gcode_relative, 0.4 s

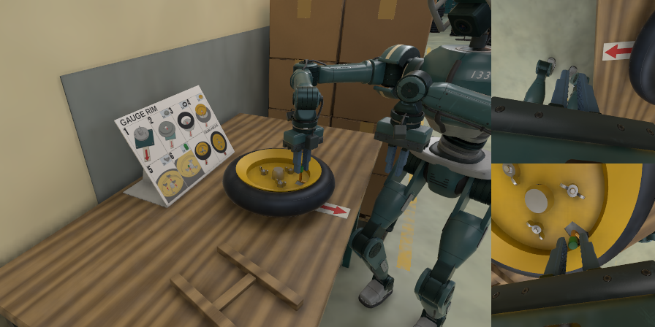R 530 -186 122, 1 0 -100, -100 8 -1, 21. L 441 41 184, 0 -1 -100, 15 -99 1, 14. Base. Camera 1141 376 584, -52 -71 -48, -80 60 -2

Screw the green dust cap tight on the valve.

T1 G91 G1 X-0.2 Y0.3 Z0.1 A-0.3 B0.1 C34.7 S0.0
